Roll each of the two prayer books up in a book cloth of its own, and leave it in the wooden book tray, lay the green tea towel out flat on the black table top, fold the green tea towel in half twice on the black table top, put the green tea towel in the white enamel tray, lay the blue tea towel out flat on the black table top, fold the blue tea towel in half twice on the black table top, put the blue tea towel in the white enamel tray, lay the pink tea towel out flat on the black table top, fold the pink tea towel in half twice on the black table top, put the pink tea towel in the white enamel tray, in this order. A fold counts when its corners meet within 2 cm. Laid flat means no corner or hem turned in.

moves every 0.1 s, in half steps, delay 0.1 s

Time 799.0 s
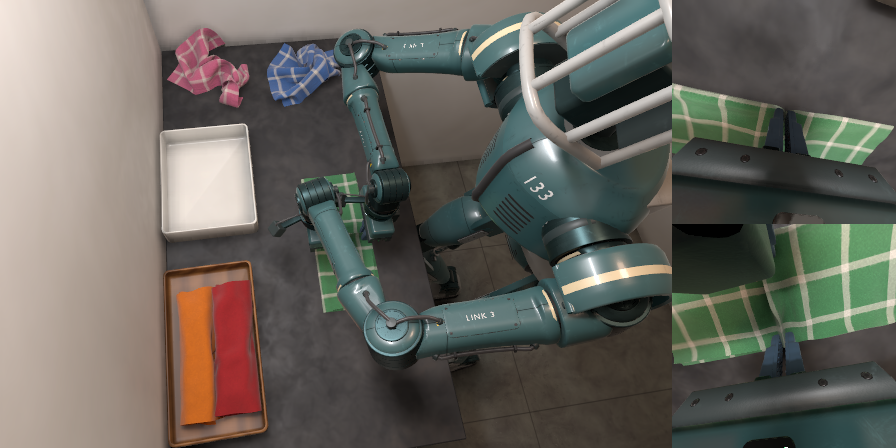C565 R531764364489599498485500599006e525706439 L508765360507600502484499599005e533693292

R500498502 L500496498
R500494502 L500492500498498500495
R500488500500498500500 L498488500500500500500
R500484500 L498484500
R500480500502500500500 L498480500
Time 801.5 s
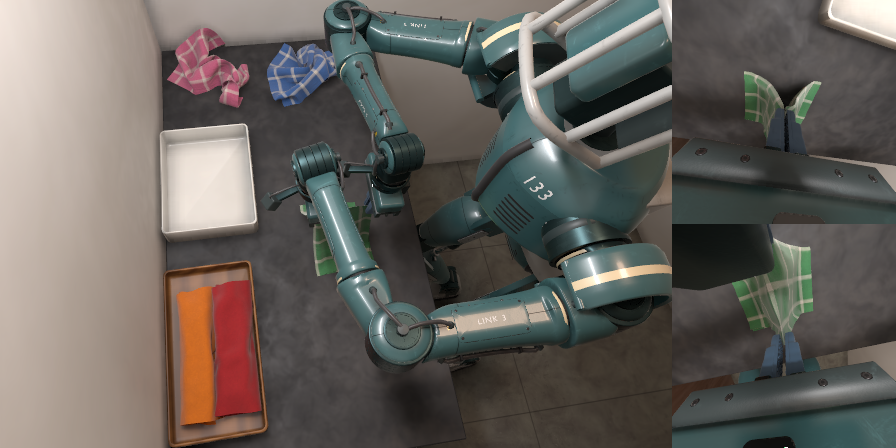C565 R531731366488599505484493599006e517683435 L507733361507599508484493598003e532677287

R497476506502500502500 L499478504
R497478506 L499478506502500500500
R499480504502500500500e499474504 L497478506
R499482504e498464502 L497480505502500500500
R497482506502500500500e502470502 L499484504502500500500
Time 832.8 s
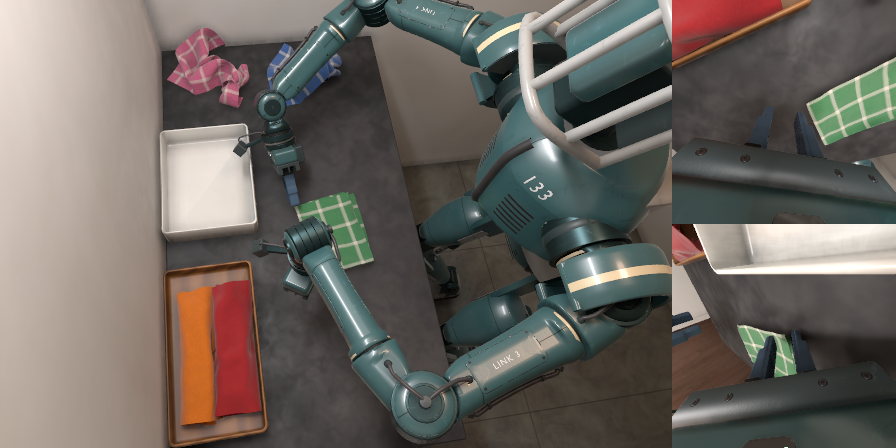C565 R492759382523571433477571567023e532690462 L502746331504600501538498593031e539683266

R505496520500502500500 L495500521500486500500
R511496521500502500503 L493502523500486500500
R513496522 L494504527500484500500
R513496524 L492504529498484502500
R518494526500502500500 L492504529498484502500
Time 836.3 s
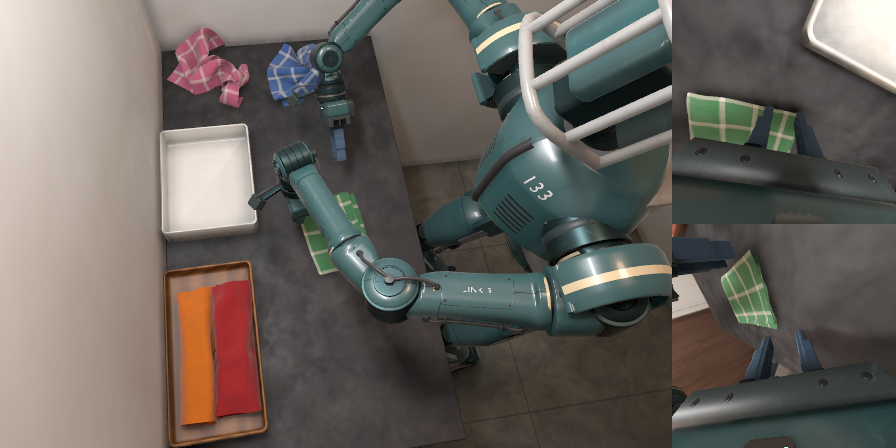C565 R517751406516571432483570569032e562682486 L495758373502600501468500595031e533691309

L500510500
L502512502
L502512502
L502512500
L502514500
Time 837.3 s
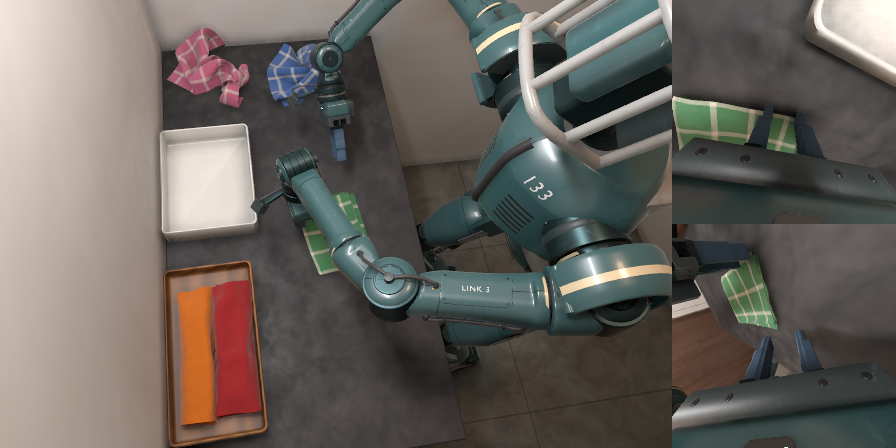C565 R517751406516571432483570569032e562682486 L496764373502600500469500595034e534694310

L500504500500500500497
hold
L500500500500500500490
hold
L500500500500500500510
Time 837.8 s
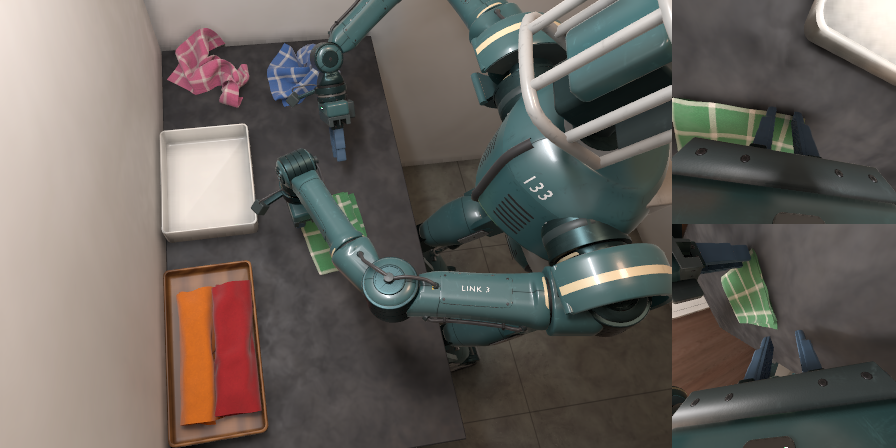C565 R517751406516571432483570569032e562682486 L496764373502600500469500595023e534694310

hold
hold
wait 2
L500502500
L500506500
L500508500
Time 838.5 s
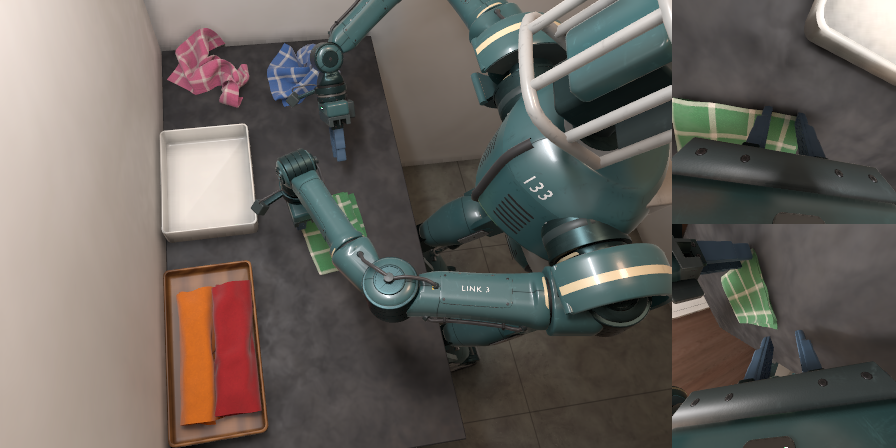C565 R517751406516571432483570569032e562682486 L496765373502600500469500595033e534695310

L500508500
L500508500
L500508500
hold
hold
hold
hold
L500506500500500500500
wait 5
L500508498500498502500
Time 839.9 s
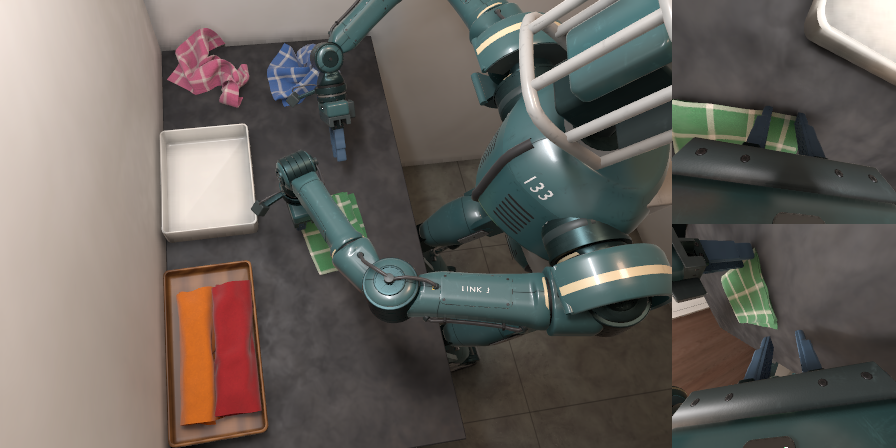C565 R517751406516571432483570569032e562682486 L496765373502600501469499595033e534695310

L500508498502498502500
hold
L500506500
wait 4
L500508500
hold
hold
hold
L502506498502500500494
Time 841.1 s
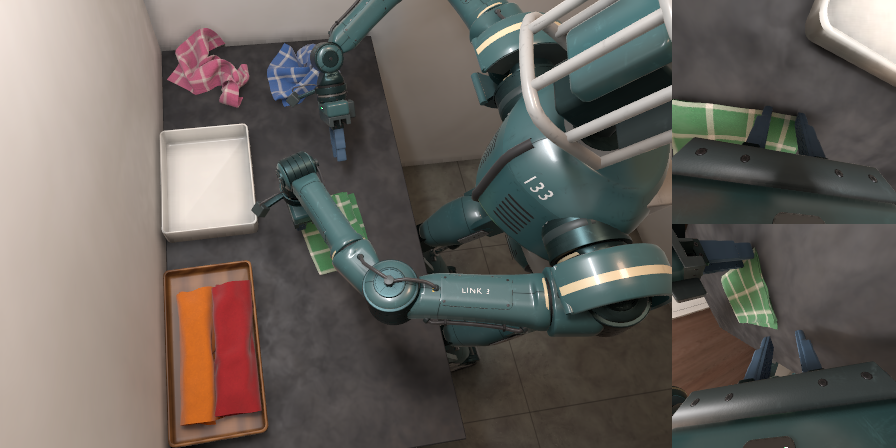C565 R517751406516571432483570569032e562682486 L496765373501600502468498595033e534695309

L501506496
L501508496500500502490
L501508496
L501508494500500500496
L501506494
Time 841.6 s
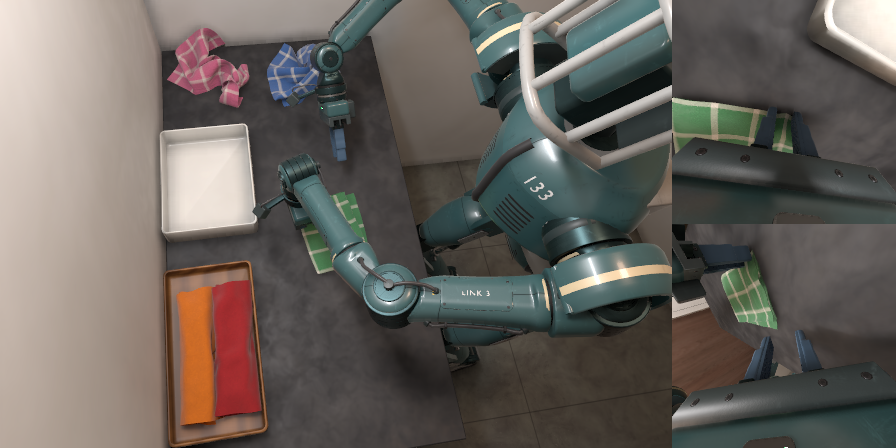C565 R517751406516571432483570569032e562682486 L496765372501600503468498595018e534695307

L501506494500500500494
L501508494
L501508494500500500494
L503508492500500500494
L503506494
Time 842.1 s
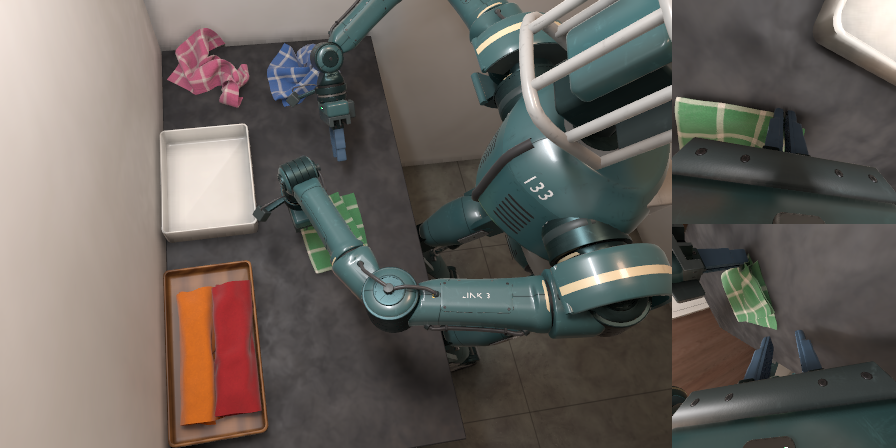C565 R517751406516571432483570569032e562682486 L497765371501600503468497595004e534695305

L501508496
hold
hold
L502506498498500500500
L502502498
L500500498496500499500
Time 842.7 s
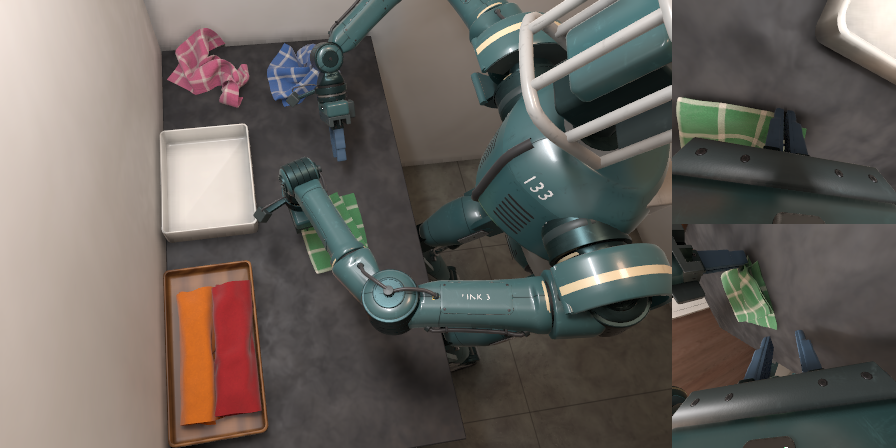C565 R517751406516571432483570569032e562682486 L497765371501600502468498595004e533695305

L500496498
L502492498498500500500
L502488498498500502495
L502486498
R500500500 L502486498498500500500
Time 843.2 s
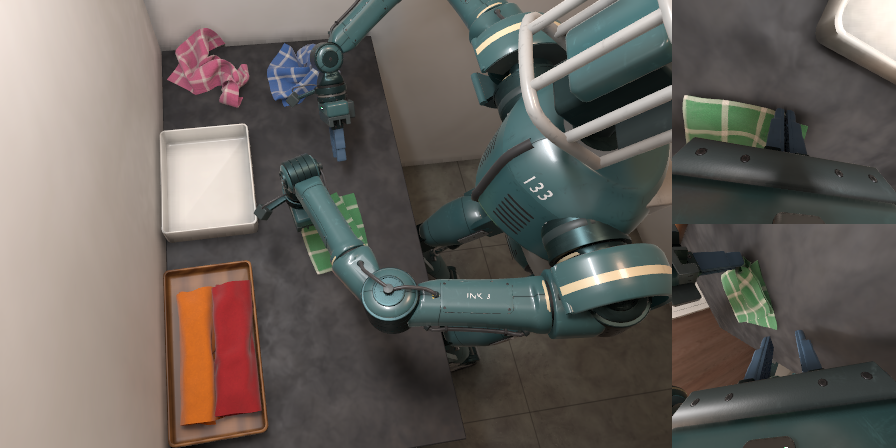C565 R517751406516571432483570569032e562682486 L497763370500600500468500595003e533693305

L502486498
L504484497498500500500
L503482495
L503482494496502501500
L505480491496502499500
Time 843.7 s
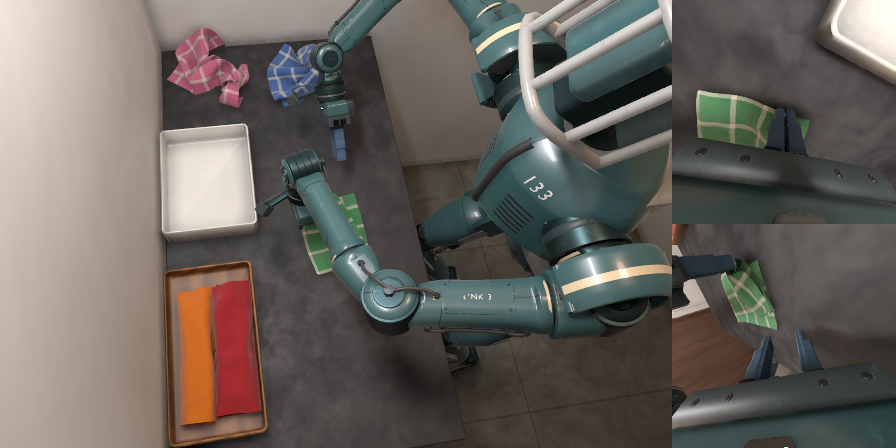C565 R517751406516571432483570569032e562682486 L498758369500600498469502595003e532691304

L505480491496502499500
L505478491496502499500
L507478489494502499500
L506478487494502499500
L506478487496502499500
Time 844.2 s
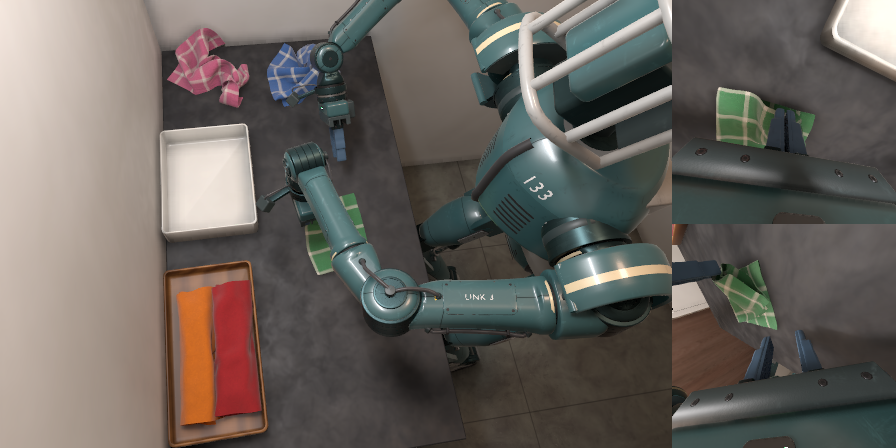C565 R517751406516571432483570569032e562682486 L500752366501600493471507595003e532687302

L506480487496502499500
L507482489494502499500
L507482489494502499500
L508484487496502499500
L508484483496502499500
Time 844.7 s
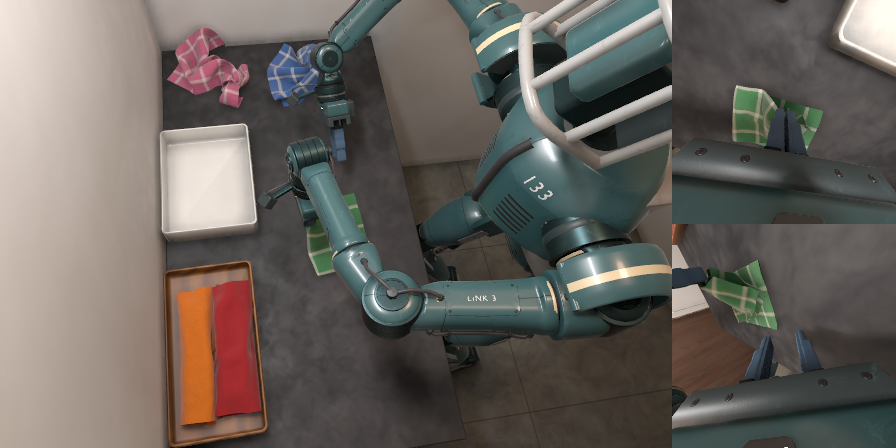C565 R517751406516571432483570569032e562682486 L502747363502599489472511595003e531684300

L508482483496502499500
L508482485496502499500
L510484483496504499500
L508486483496504499500
L508486483496502499500
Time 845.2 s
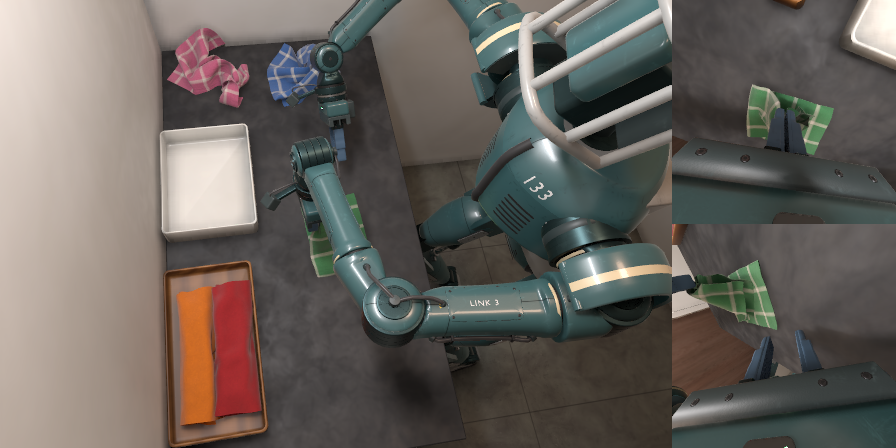C565 R517751406516571432483570569032e562682486 L504743358503599485475515596003e531681297

L508488485496502499500
L506490487496502501500
L505492489
L503494492498502498500
L501496496
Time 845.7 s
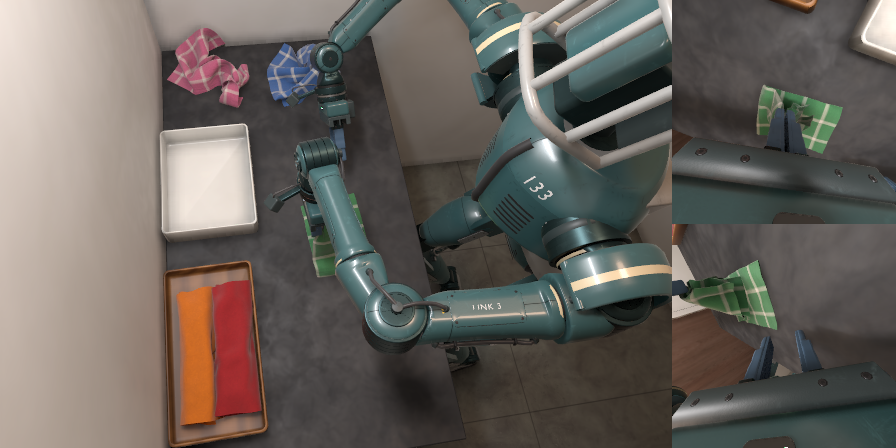C565 R517751406516571432483570569032e562682486 L506740355503598482477518596003e531679294

hold
hold
hold
hold
hold
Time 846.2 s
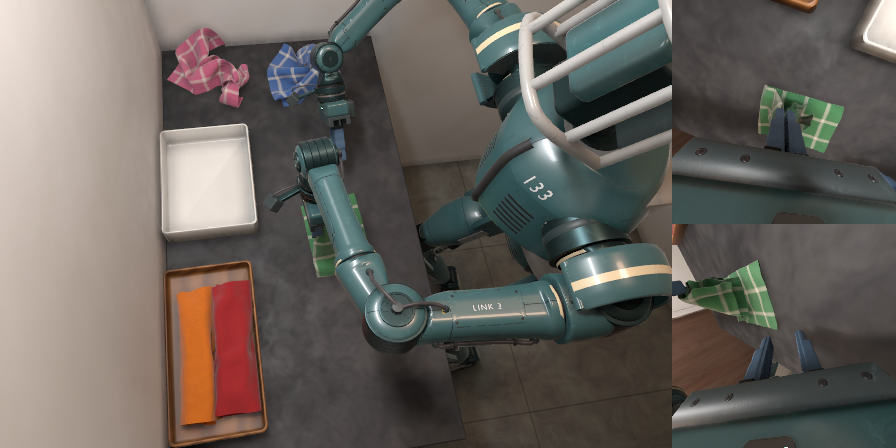C565 R517751406516571432483570569032e562682486 L506740355503598482477518596003e531679294

hold
R498498500497502496500 L502494500502502502500
R498496498497504494500 L502490498502504502500
R496494499497506494500 L501484496504506499500
R496492499495508493500 L501482494504508499500
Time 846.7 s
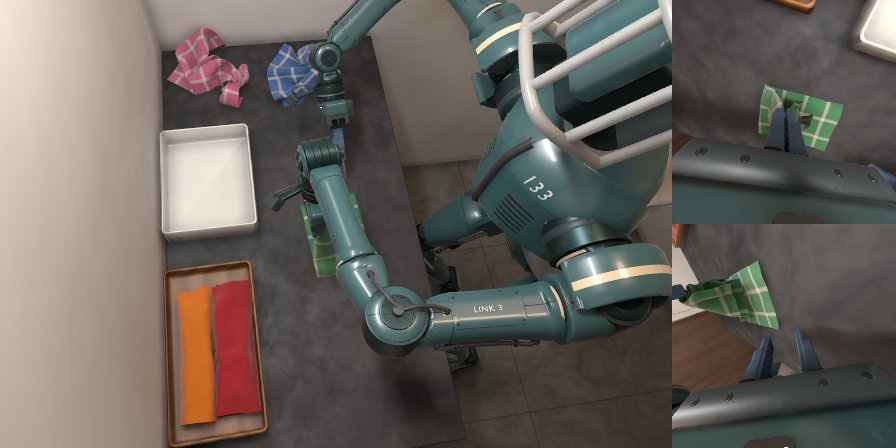C565 R517750405517569430488572568032e561682486 L506737354502599484481516597003e531678293

R496492499495510491500 L503480494504510501500
R494492499495510491500 L503480494506510501500
R494490499495510491500 L503476494506510499500
R494490499494510489500 L503474494506512499500
R494490499494512489500 L503474494506514501500
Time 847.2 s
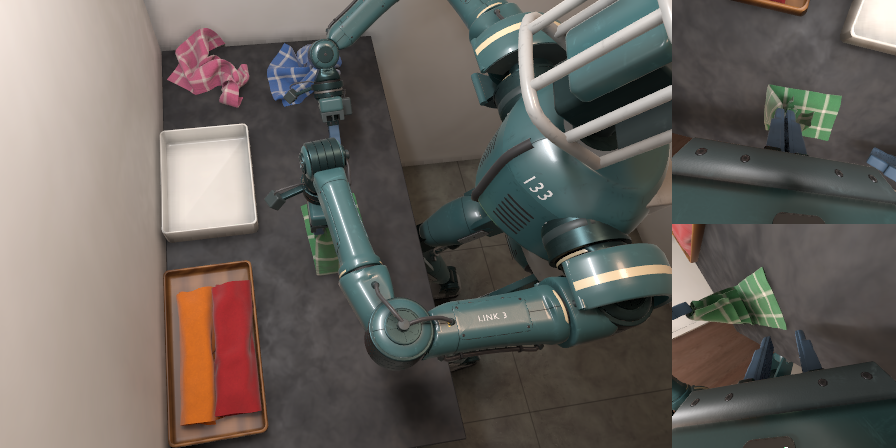C565 R515747405516563424502576565032e562682486 L507731352500599490491510599002e532675287

R494490497494512487500 L503474494508514501500
R494490497494512487500 L503474494508512501500
R494490497494510487500 L503474494506512501500
R494488497494510487500 L501474496506514501500
R494488497492510485500 L501474496506514503500
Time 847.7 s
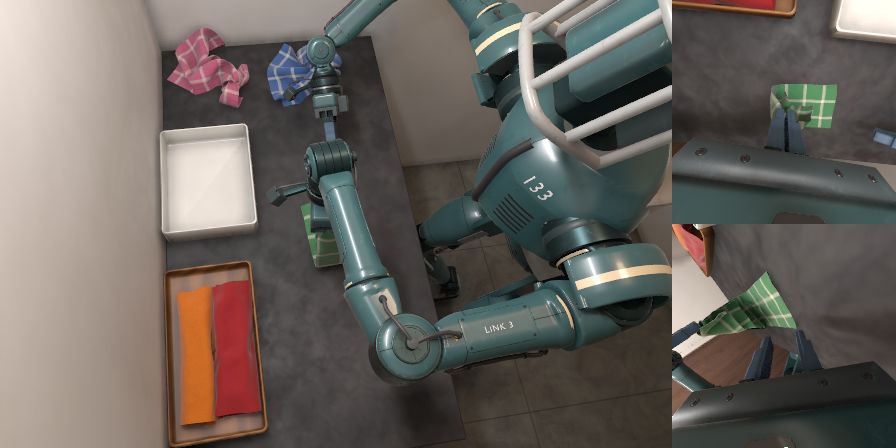C565 R513745404516558420517578560032e562682486 L508725351498600496502504600002e533673282

R492490497492510485500 L502474498505514503500
R492490497494510487500e494492499 L500476498504514501500
R494488497494510487500e496494499 L500478500504516501500
R494488497494510485500 L500478500504516501500
R494490497492510483500 L500478500505516503500
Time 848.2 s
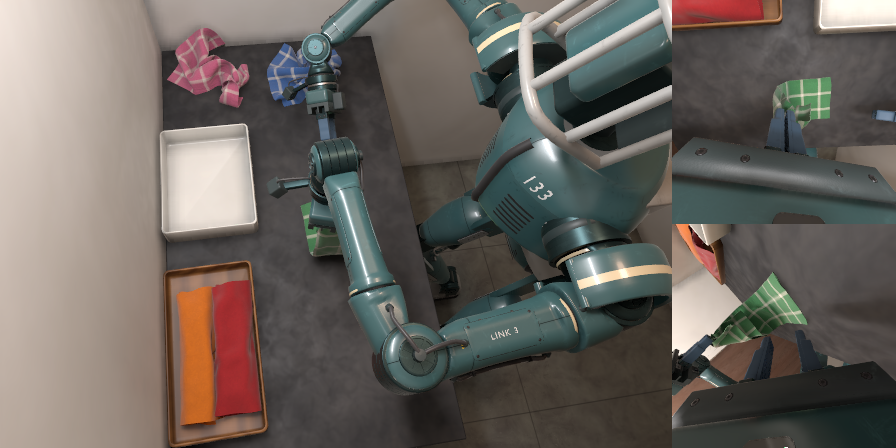C565 R512742404516550415533578552032e561682485 L508718350496600501516500599002e534670279

R491488495492510485500 L500478500503516504500
R493488493492510483500 L498478502503516504500
R493488493492510483500 L499478504503518504500
R493488493492508483500 L499478504503518504500
R493488491491508481500 L500478502503518504500
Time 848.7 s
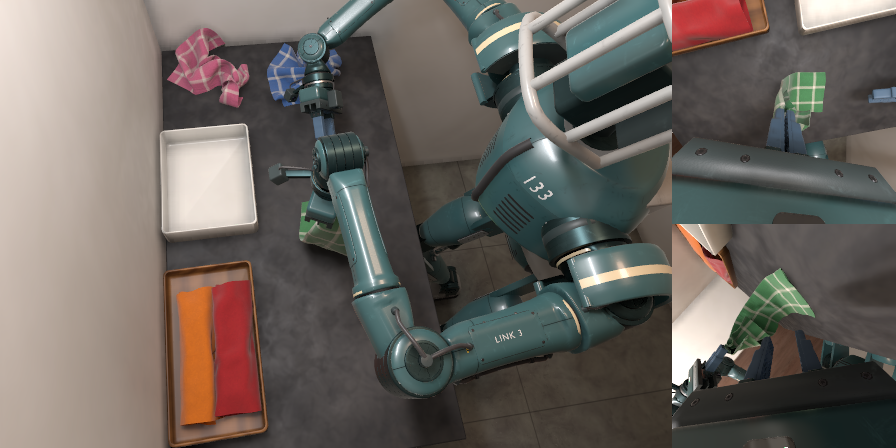C565 R509738402515540409551575542032e559683485 L507712351492600505533498594002e535668277

R493488491491510481500 L498478502503518504500
R493488491491508481500 L498478502503520506500
R491488491491508481500 L499478504503520506500
R490486489491508481500e495512497 L499478504503520506500
R492486489491506479500e502522498 L499478504501520504500
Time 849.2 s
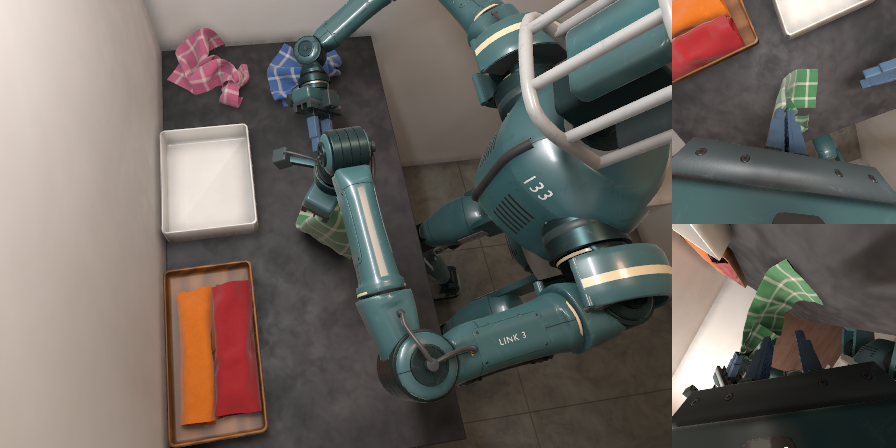C565 R507734399515529406567567531032e557685484 L507706352489599510550497586002e536666276

R494488489491506479500e504528497 L498478502501520504500
R493488491491506481500e506528497 L497480505501518506500
R492486489491506481500e503528495 L497480505501518506500
R492488489491506479500e503526495 L499480504501518506500
R492488489491504481500e501528494 L498482502501518506500
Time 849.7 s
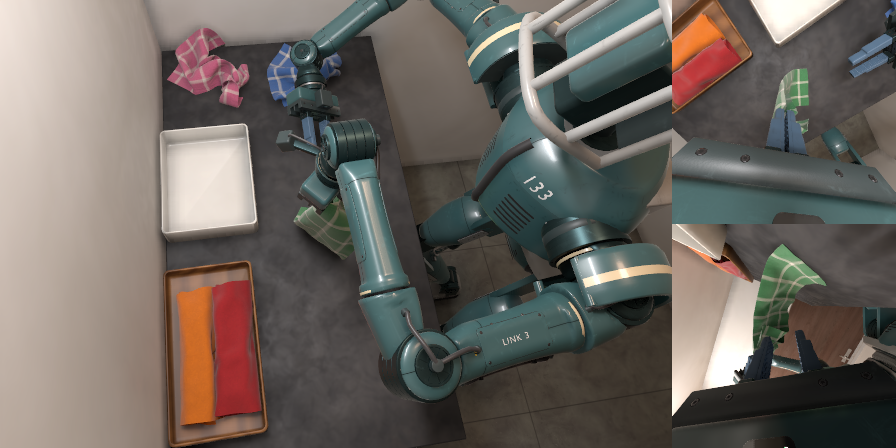C565 R505731396514519403581554523032e558692483 L506700353486598513565500576002e536664276

R493488491489504481500e501526494 L498482502501518506500
R493488491489504481500e503526494 L499480504501518504500
R493488491492502483500e503524494 L499480504501516504500
R495488491492502483500e501524492 L499482504501516504500
R495488491492502483500e501524492 L498484502501514504500
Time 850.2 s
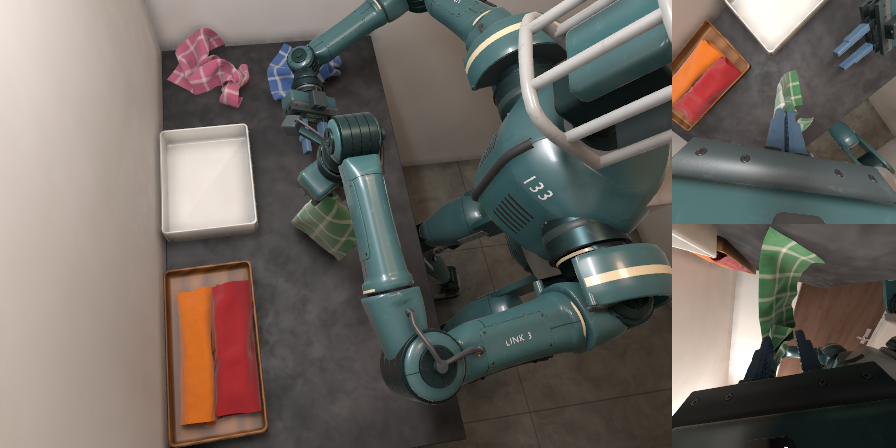C565 R503728394514508401589542517032e559699481 L506695354484597516576502565002e536662276

R495488491492502483500e501524492 L498484502499514504500
R495488491492502483500e501524492 L498484502499516504500
R496488488490500483500e501524490 L499482504501516504500
R496488488490500483500e500526488 L498482502501514504500
R494488489489500481500e500526488 L498482502499514504500
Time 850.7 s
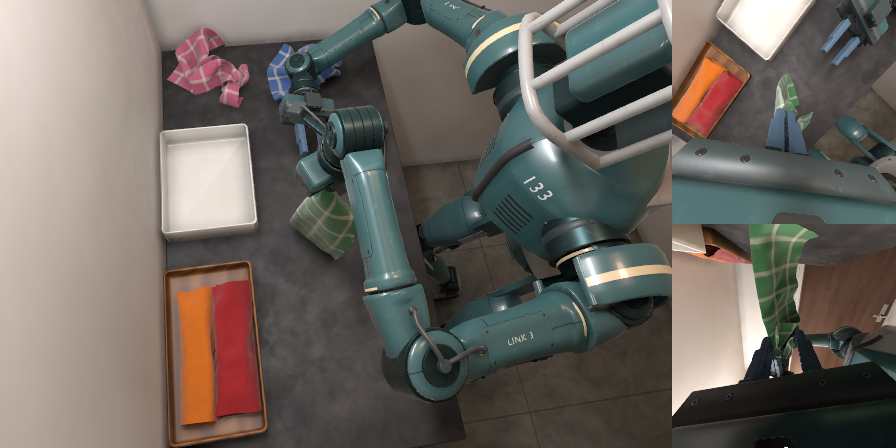C565 R502725391515498401595529513032e559706478 L505691355482597518583505555002e537660276

R495488491489500481500e500526488 L498482502499516504500
R495486491490500483500e500526486 L498482502499516504500
R494488489492498485500e500524486 L498484502501514504500
R496488488492498485500e500524486 L499484504501512504500
R495488491492498485500e500520488 L498486502499512504500
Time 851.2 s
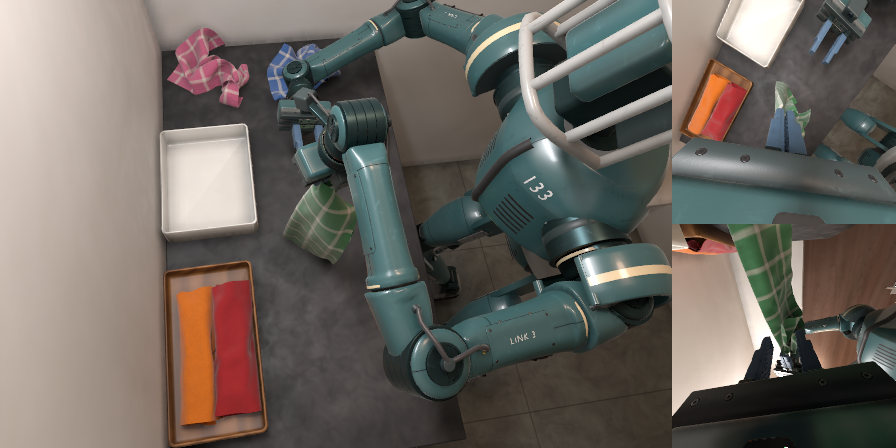C565 R501721388514487402598515513032e559713474 L505686355481596520590509543002e537658277

R497490492492498485500e500520488 L498486502499512504500
R497490490492498487500e500520488 L498486502501512504500
R497490492492498489497e500518488 L498488502501510504500
R497492492492498489497e500514488 L498488502499510504500
R497494494495500491500e501512490 L498490502498508502500
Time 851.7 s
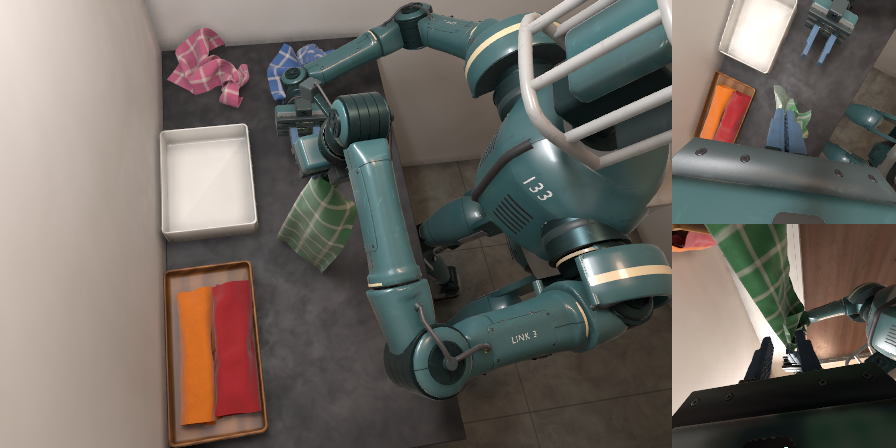C565 R500719386514478403599503514029e559717471 L504682356479596521594513533002e537657277

R497494494495500493500 L500494500500506502500
R499496496497498494500e501514492 L500496500500504502500
R500498498 L500496500
hold
hold
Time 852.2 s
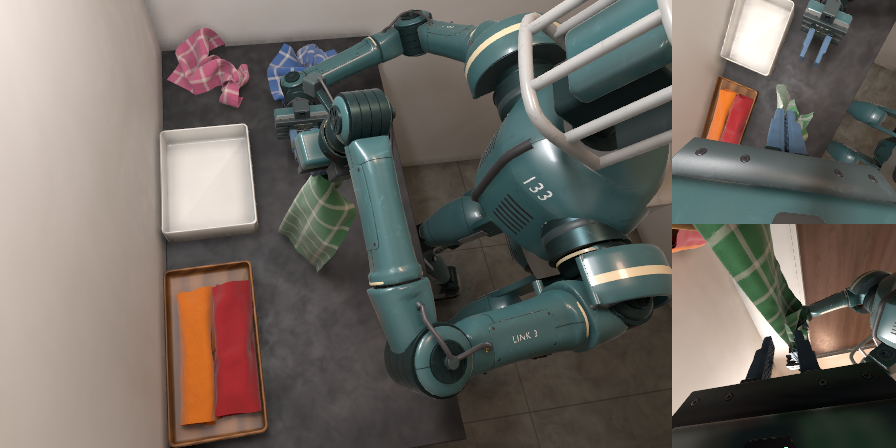C565 R500718386514476404599500515029e559720469 L504681356479595522594514531002e537656277

hold
hold
L500500500500502500500
hold
hold
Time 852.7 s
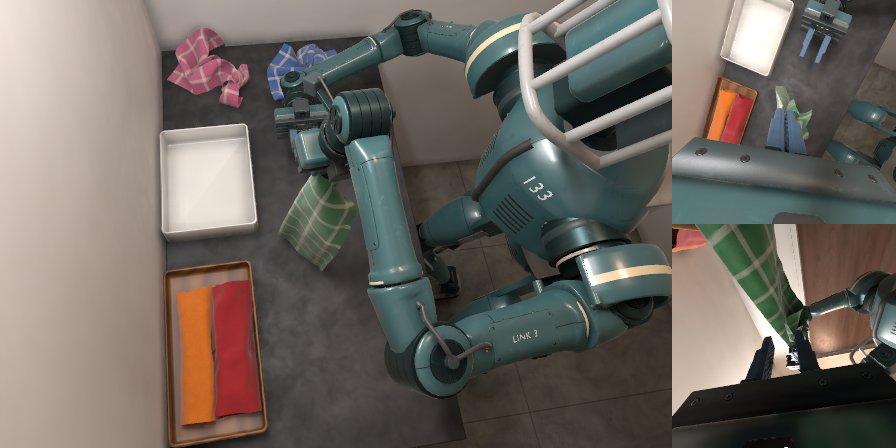C565 R500718386514476404599500515029e559720469 L504681356479595522594514530002e537657277

hold
hold
hold
hold
hold
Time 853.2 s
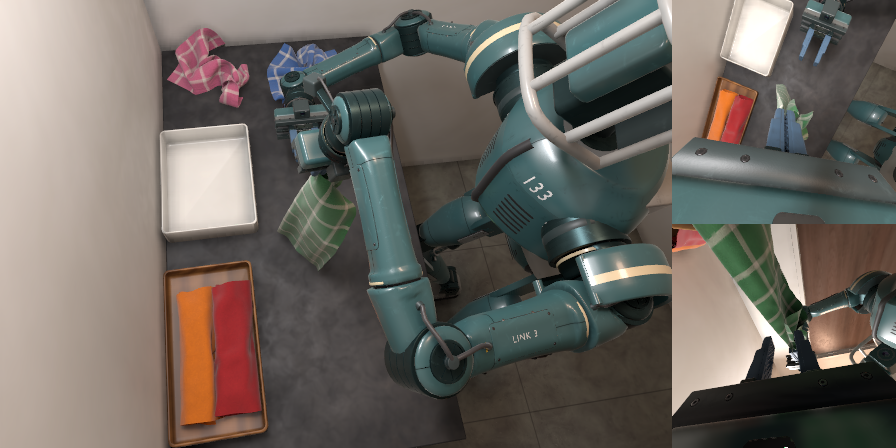C565 R500718386514476404599500515029e559720469 L504681356479595522594514530002e537657277

hold
hold
hold
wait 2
R504494497498504500500
R509488495498508500500e519504505
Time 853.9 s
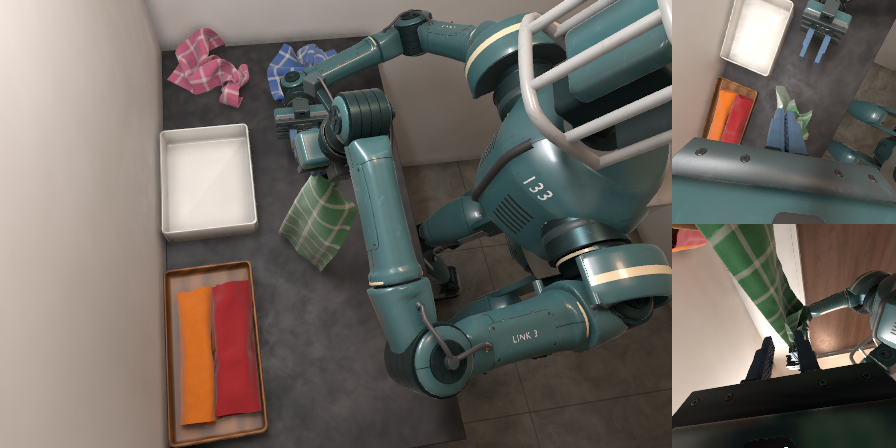C565 R500717385513476404599500514029e560720470 L504681356479595522594514530002e537657277

R513484492500510500500e525506509
R513482492500510500500e528506510
R515478490498512500500e531508508
R517476490496514501500e537512505
R519474489496514501500e541516502
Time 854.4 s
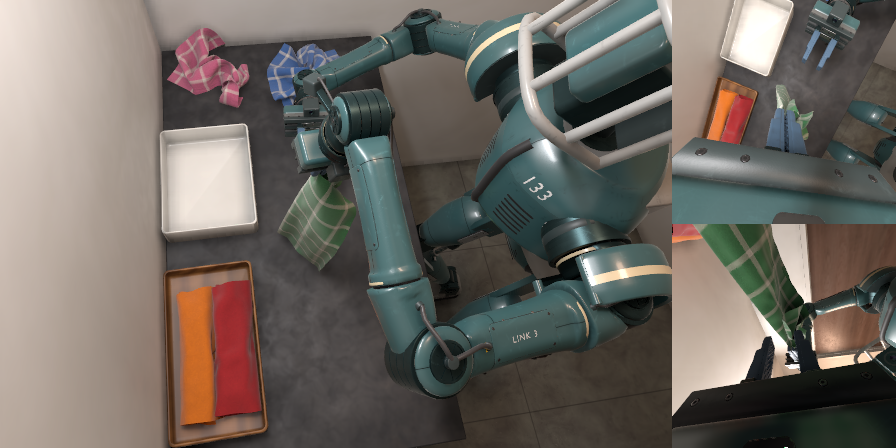C565 R503713383504475403600500504029e568722472 L504681356479595522594514530002e537656277

R516474488496516501500e540520499 L500502500
R516474488494514501500e539522493
R516476486494514499500e537524489
R516478486494512499500e533524487
R514480486494512501500e528522486
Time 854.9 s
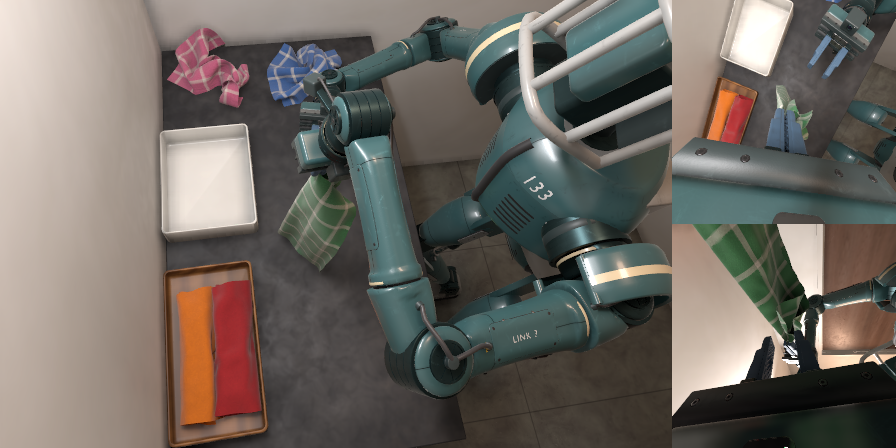C565 R509706379490470405599500490029e578728470 L504682356479595522594514530002e537657277

R512482484494512501500e524520485
R512482482494510501497e522520483
R511482480496510501497e521524479
R511484478496512501500e523526475
R513484476496512501500e523526473
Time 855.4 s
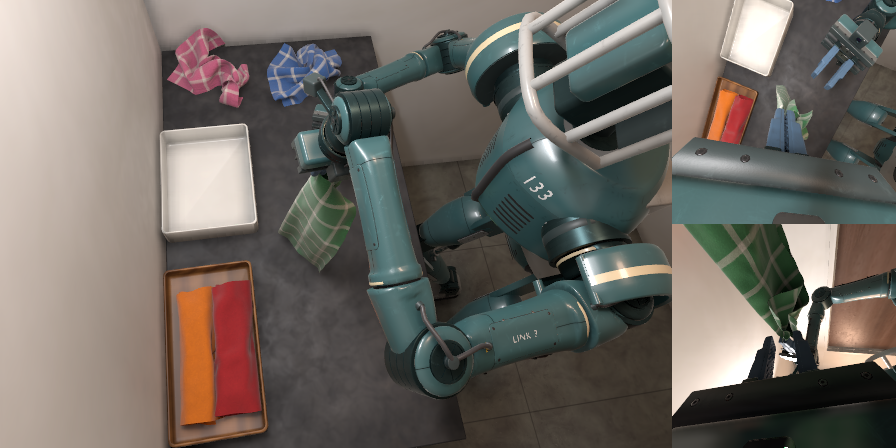C565 R512701375481466408598500480026e585734465 L504682356479595522594514530002e537657277

R513484474498510500500e519524473
R511486476498510500500
R509488477498510500500
R509490479498508502500
R507490481498508502500
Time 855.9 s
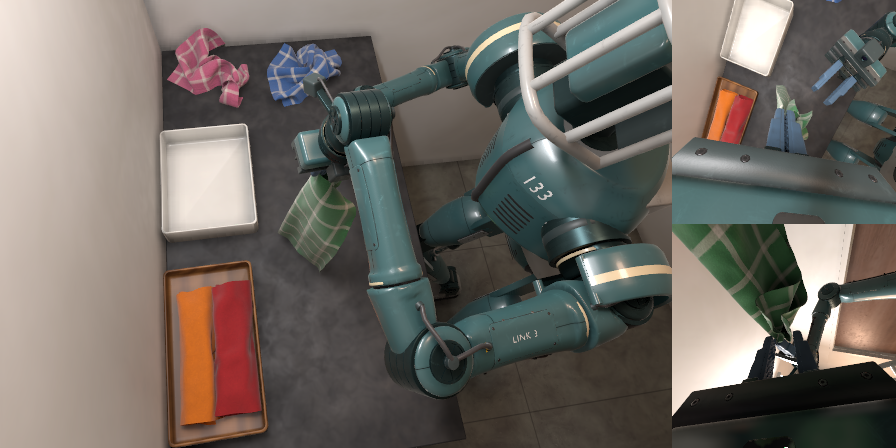C565 R515697368472463411595500470026e588738460 L504682356479595522594514530002e537657277

R506492485498506500500
R507492489498504500500
hold
hold
hold
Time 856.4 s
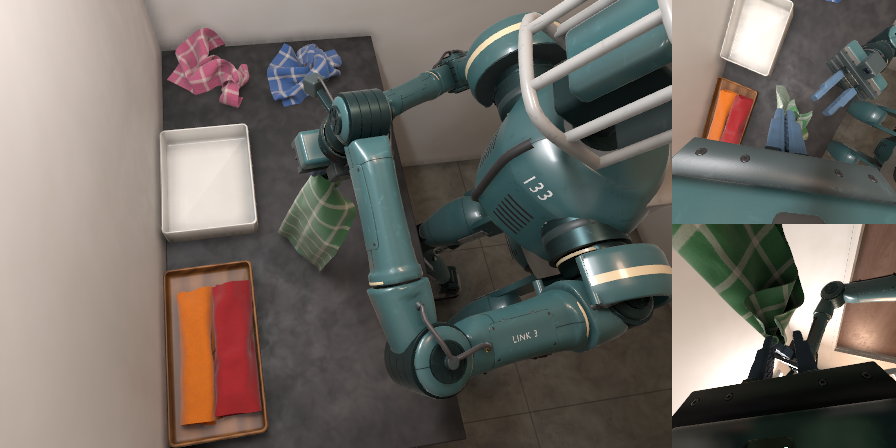C565 R516696365469462413594500467026e588739459 L504682356479595522594514530002e537657277

R497498496
R497496490
R494494485
R494494483
R494494483
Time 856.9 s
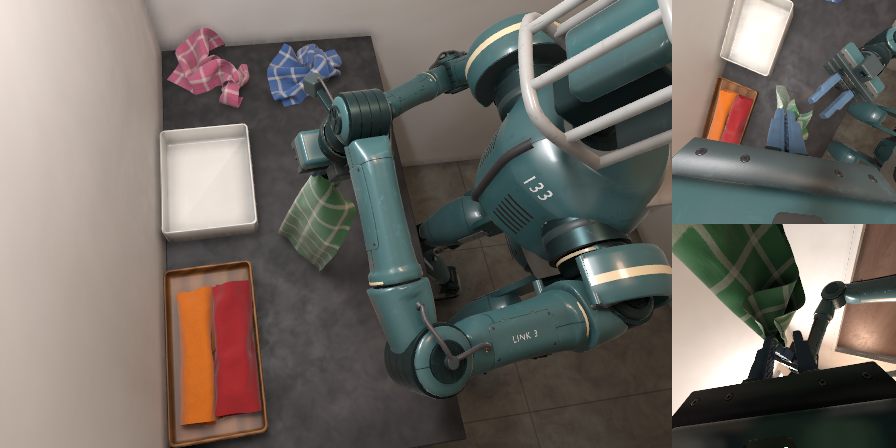C565 R515695362469462413594500467026e585739459 L504682356479595522594514530002e537657277

R492492483
R492492483
R494494485500500498497
R496496488
R497498492
